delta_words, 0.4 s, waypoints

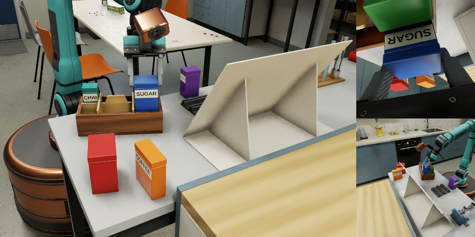R -76 342 800, 7 85 -52, 99 0 14, 65. Base. Camera 1334, 2 49 87, 100 -3 0

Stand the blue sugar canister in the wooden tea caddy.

R down 37 tipaway 0 close 10 B500500500
